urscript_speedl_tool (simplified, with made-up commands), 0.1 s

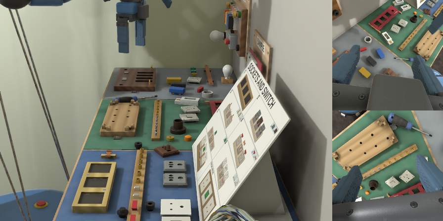R -94 311 1422, 0 100 -1, 39 1 92, 94. L -36 231 1687, 43 57 -70, -85 0 -53, 94. Base. Camera 510, 0 34 94, 100 -1 0

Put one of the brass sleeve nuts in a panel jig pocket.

right: speedl(in_tool([0.000, 0.000, 0.000, 0.00, 0.00, 0.00]), a=5)
right: rq_move(0)
left: speedl(in_tool([0.000, 0.000, 0.000, 0.00, 0.00, 0.00]), a=5)
left: rq_move(0)
set_base([0.101, 0.083, 0.02])
